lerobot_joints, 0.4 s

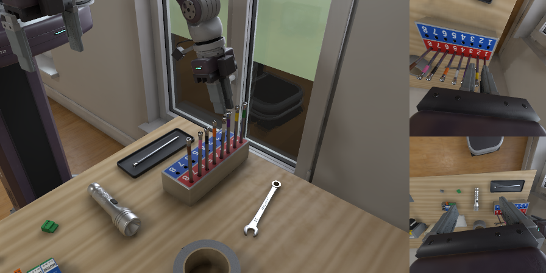R joints -7 15 6 103 0 55 7, 434 -142 325, 0 0 -100, 0 100 0, 94. L joints -8 55 10 63 -1 34 2, 649 111 159, 31 -3 -95, 11 99 0, 17. Torso joints 745. Camera 993 -480 581, -45 66 -60, 83 56 0
{"right_j1.pos": -7.2, "right_j2.pos": 15.4, "right_j3.pos": 6.1, "right_j4.pos": 103.4, "right_j5.pos": 0.0, "right_j6.pos": 55.1, "right_j7.pos": 7.2, "right_grip.pos": 100, "left_j1.pos": -7.8, "left_j2.pos": 55.3, "left_j3.pos": 9.9, "left_j4.pos": 63.1, "left_j5.pos": -1.1, "left_j6.pos": 33.5, "left_j7.pos": 2.1, "left_grip.pos": 18, "t1.pos": 744.8}

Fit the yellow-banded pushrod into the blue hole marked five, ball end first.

{"right_j1.pos": -7.2, "right_j2.pos": 15.4, "right_j3.pos": 6.1, "right_j4.pos": 103.4, "right_j5.pos": 0.0, "right_j6.pos": 55.0, "right_j7.pos": 7.2, "right_grip.pos": 100, "left_j1.pos": -7.7, "left_j2.pos": 62.0, "left_j3.pos": 6.1, "left_j4.pos": 54.6, "left_j5.pos": -0.9, "left_j6.pos": 39.2, "left_j7.pos": 1.8, "left_grip.pos": 18, "t1.pos": 744.8}
